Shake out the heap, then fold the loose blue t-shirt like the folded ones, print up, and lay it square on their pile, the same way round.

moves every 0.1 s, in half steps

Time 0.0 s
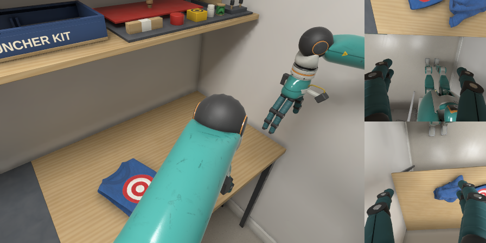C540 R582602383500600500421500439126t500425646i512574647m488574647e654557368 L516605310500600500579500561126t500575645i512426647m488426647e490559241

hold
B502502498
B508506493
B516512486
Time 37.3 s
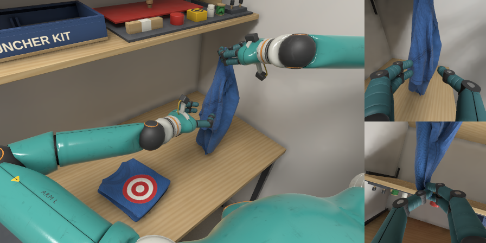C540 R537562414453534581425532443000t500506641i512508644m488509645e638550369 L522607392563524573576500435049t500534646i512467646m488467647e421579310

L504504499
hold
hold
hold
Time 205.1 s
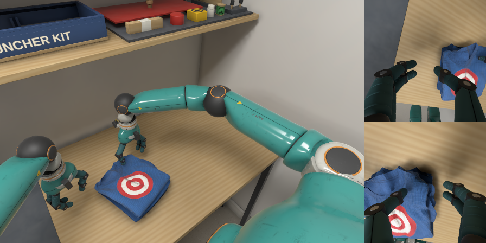C540 R456661394497600496556505583072t500455645i512544647m488544647e530589384 L425648341501599516557486581034t500526645i512474646m488475647e430585256

R500514502
R500514502
R500514502
R502514500
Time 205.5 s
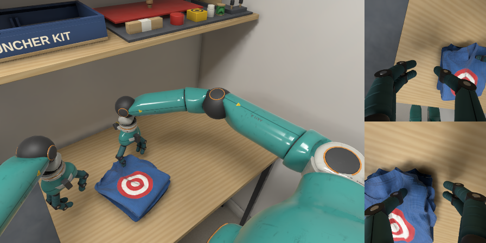C540 R456664394497600496556505583072t500455645i512544647m488544647e530591384 L425648341501599516557486581034t500526645i512474646m488475647e430585256

R504514503
R505508505
R507502507
R509500507
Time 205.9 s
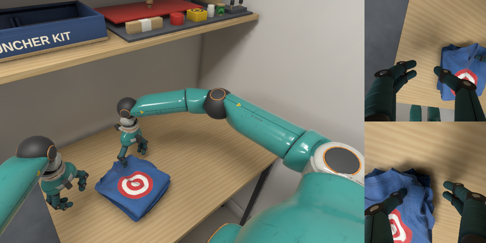C540 R458665395497600496556505583073t500454645i512544647m488544647e531592385 L425648341501599516557486581034t500526645i512474646m488475647e430585256

R511500510
R512500512
R512500512t500501500
R513500510
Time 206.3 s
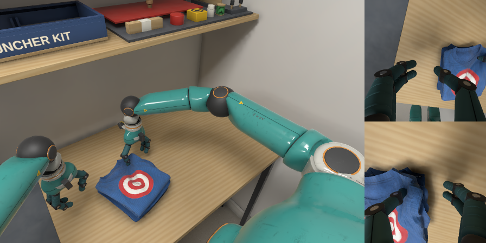C540 R460665398497600496556505583073t500454645i512544647m488544647e533591387 L425648341501599516557486581034t500526645i512474646m488475647e430585256

R509500507
R505500505
hold
hold
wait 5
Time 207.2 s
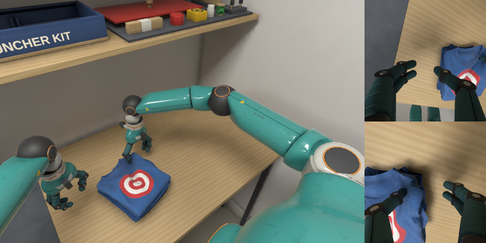C540 R461665398497600496556505583073t500454645i512544647m488544647e534591388 L425648341501599516557486581034t500526645i512474646m488475647e430585256

R500490500
R500478502t500502501
R504466503t500501500
R508460503
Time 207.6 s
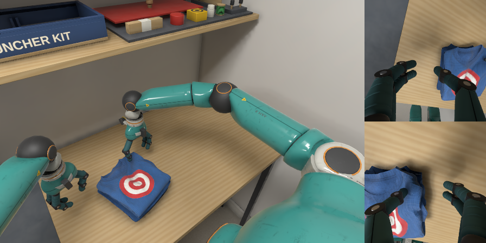C540 R462660399497600496556505583071t500455646i512544647m488544647e535589388 L425648341501599516557486581034t500526645i512474646m488475647e430585256

R515460508t500499500
R524462514t500499500
R530470515
R530476515
